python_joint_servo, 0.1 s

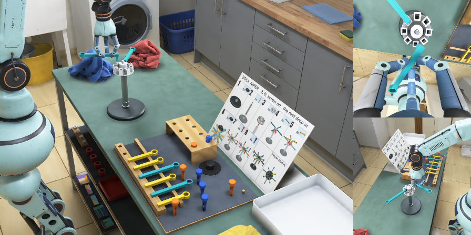R joints -10 3 116 -2 56 120, 384 58 299, 1 -2 -100, -33 -95 1, 20, tips 0 -16 147, 17 9 147, -17 8 147. Torso joints 315. Base. Camera -159 -1608 1158, 38 73 -56, 89 -46 0
arm.servo_j([-0.167, 0.050, 2.023, -0.041, 0.980, 2.092])
arm.gripper.move(0.020)
arm.move_thumb(0.000, -0.016, 0.147)
arm.move_index(0.017, 0.009, 0.147)
arm.move_middle(-0.017, 0.008, 0.147)
torso.move(0.315)
base.move(0.000, 0.000, 0.000)

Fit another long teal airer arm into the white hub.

arm.servo_j([-0.244, 0.086, 2.014, -0.037, 0.951, 2.459])
arm.gripper.move(0.005)
arm.move_thumb(0.000, -0.008, 0.143)
arm.move_index(0.014, 0.003, 0.145)
arm.move_middle(-0.014, 0.002, 0.144)
